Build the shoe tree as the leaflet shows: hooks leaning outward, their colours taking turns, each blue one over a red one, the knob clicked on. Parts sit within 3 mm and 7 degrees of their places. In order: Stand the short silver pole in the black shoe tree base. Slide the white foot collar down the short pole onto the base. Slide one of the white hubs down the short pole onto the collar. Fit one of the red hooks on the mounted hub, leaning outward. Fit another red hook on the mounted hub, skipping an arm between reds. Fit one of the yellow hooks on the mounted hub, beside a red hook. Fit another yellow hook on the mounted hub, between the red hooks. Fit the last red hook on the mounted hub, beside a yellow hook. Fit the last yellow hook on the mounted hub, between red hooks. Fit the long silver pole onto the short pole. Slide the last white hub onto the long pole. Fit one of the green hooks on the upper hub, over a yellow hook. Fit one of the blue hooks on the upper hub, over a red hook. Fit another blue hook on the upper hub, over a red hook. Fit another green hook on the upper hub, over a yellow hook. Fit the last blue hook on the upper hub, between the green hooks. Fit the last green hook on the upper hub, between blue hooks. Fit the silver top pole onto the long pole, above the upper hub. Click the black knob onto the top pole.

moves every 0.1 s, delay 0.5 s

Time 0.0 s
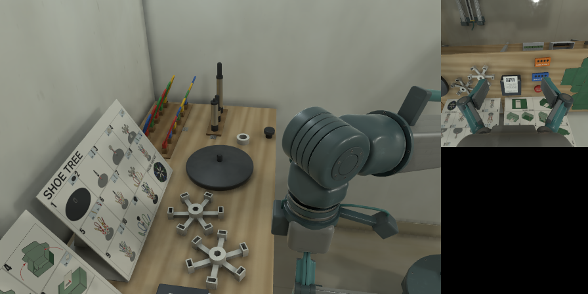C535 R529612327500600500486500401096e550562338

hold
R500499500
R500495500e500495500
R500488500e500488500
R500481500e500481500
R500474500e500474500
R500469500e500469500
R500466500e500467499
R500468500e500468500
R500469500e500469500
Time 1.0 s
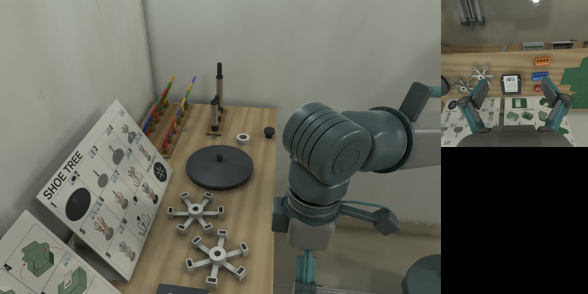C535 R529607327500600500486500401096e550559338

R500471500e500471500
R500471500e500471500
R500471500e500471500
R500471500e500471500
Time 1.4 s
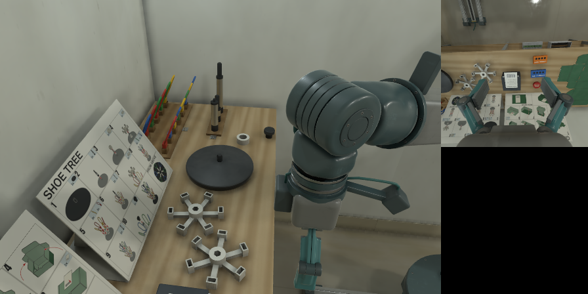C535 R528597327500600500486500401096e550548338

R500472500e500472500
R500472500e500472500
R500471500e500471500
R500471500e500471500
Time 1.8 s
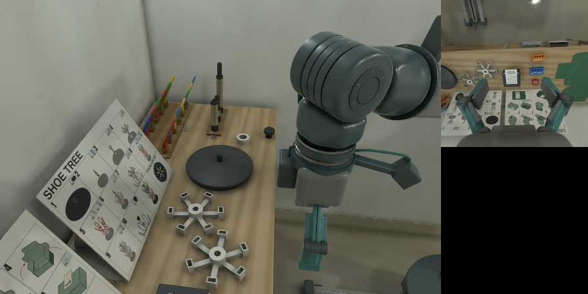C535 R528588327500600500486500401096e550539338

R500471500e500471500
R500472500e500472500
R500473500e500472500
R500474500e500474500
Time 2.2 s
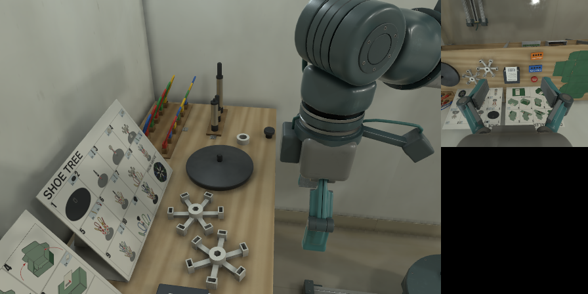C535 R528578327500600500486500401096e550529338

R500477500e500476499
R500483500e501482499
R500490500
hold
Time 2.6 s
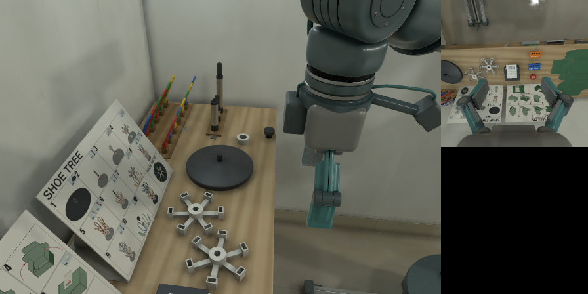C535 R528568327500600500486500401096e550520338

hold
hold
B502500500
B512500500
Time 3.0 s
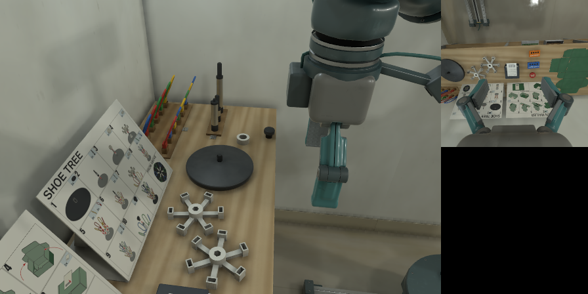C535 R529563327500600500486500401096e550513338

B527500500
B542500500
B553500500
B560500500
B561500500
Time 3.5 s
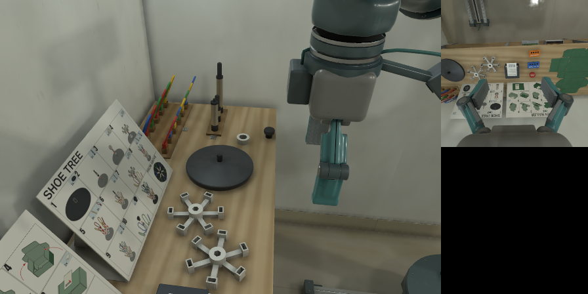C535 R528563327500600500486500401096e548513338

B556500500
B546500500
B533500500
B518500500
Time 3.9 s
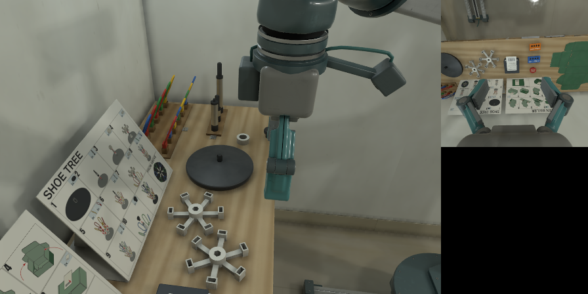C535 R507563330500600500486500401096e528513341

hold
hold
hold
hold
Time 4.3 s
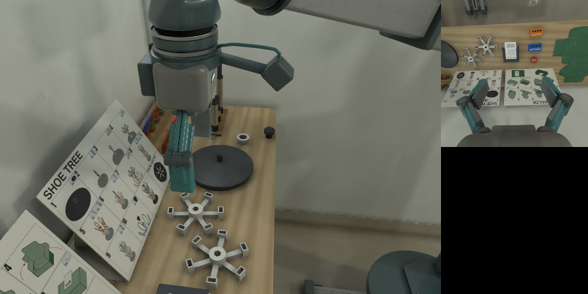C535 R487563333500600500486500401096e508513344

hold
hold
hold
hold
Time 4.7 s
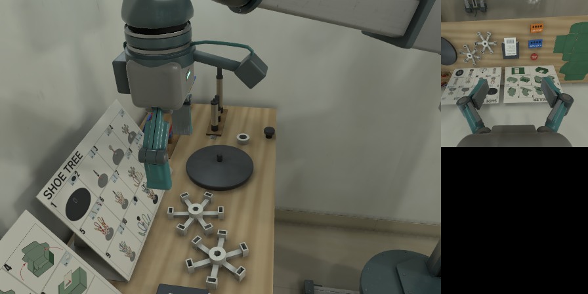C535 R486563333500600500486500401096e507513344

R500502508500500500460
R501504518500500500460
R502510536500500500460
R502516552
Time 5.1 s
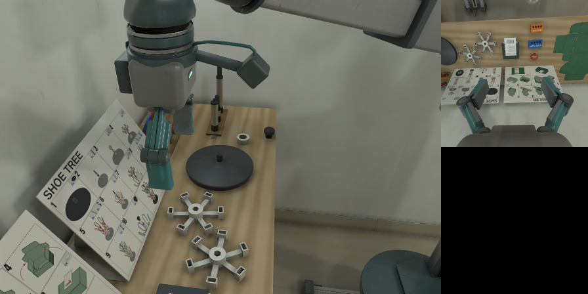C535 R486563333500600500486500401096e507513344

R502522566500500500460
R502525573500500500460
R503526576500500500472
R503527577
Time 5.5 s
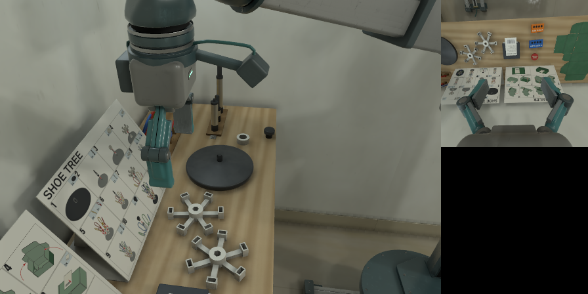C535 R486564336500600500486500401094e507514349

R503527577
R503528577
R503528577
R503528577
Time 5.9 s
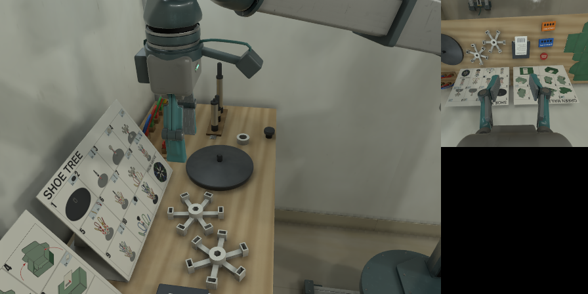C535 R487572360500600500486500401036e509521369

R503529577
R503530577
R503530578
R503529578
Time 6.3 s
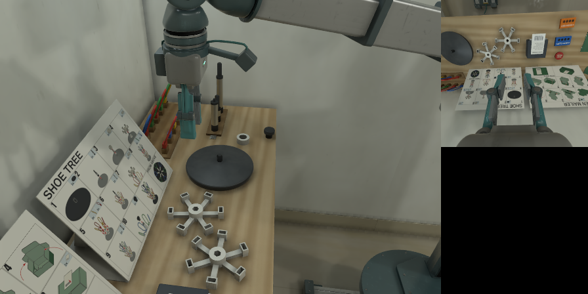C535 R488580382500600499486499401036e511530392

R503529578
R503529578
R503529578
R503529578
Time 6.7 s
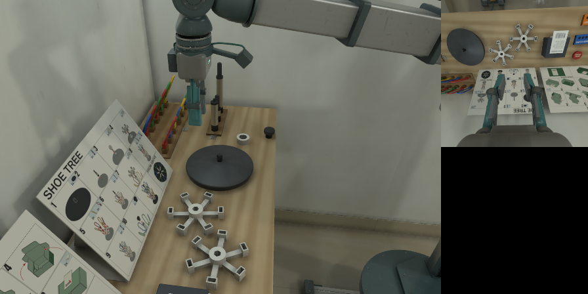C535 R489591411500600499486499401036e513538414

R504529578
R504529578
R504529578
R503529578
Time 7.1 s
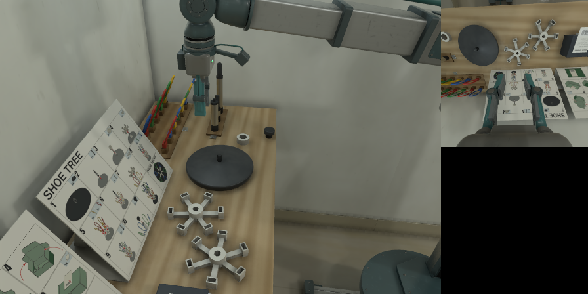C535 R490600437500600499486499401036e514547437

R504530578
R504529578
R505529578
R505529578
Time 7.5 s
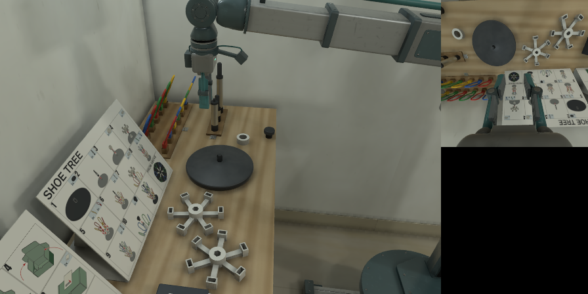C535 R491610462500600499486499401036e515555459

R505529578
R505530577
R505529577
R505529576
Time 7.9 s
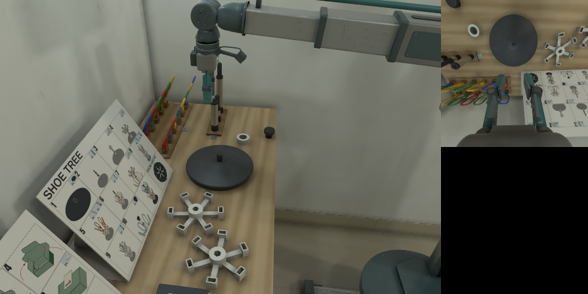C535 R492618485500600499486499401036e516564481

R505529576
R505529574
R505528569
R505525561
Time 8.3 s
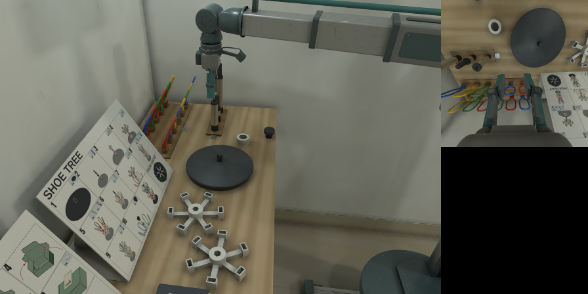C535 R494628510500600499486499401036e517572504

R504520547
R503517534
R501514521
R501513512
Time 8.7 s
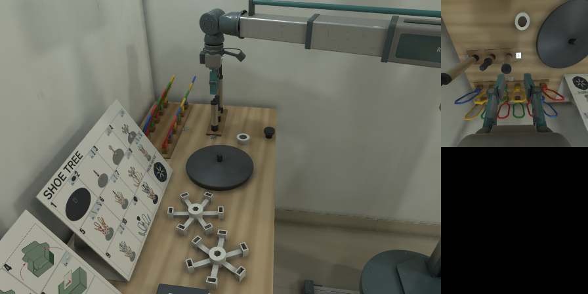C535 R495639538500600499486499401036e517581526

R500511506
R500509502
hold
hold
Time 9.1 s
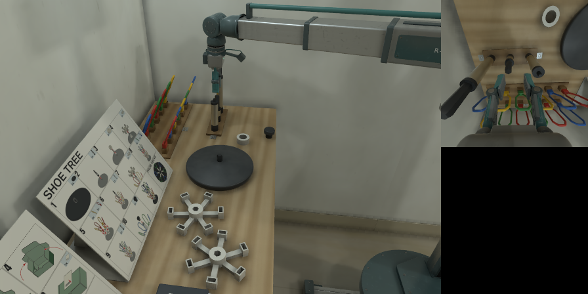C535 R497645550500600499486499401036e518586538

hold
hold
R501503499
R501507499
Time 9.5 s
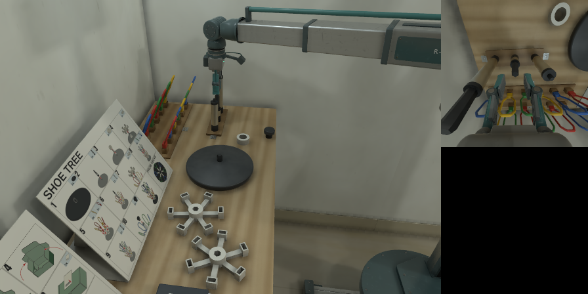C535 R497648553500600500486500401036e517589539

R501513499
R500516500
R500518500
R499519500
R500519500
